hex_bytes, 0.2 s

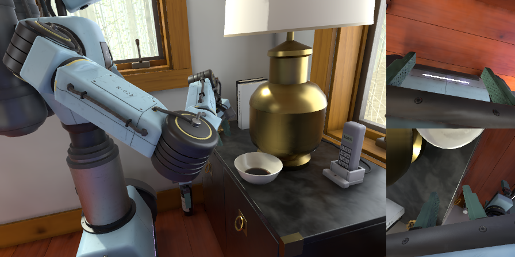R 74 315 703, 27 93 26, -65 38 -66, 40. L -82 593 775, 0 100 0, 23 0 -97, 110. Camera 955, -3 36 93, 100 8 0

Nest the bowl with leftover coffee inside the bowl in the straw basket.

A0895078D7EA85F90EA26800800800800800800000
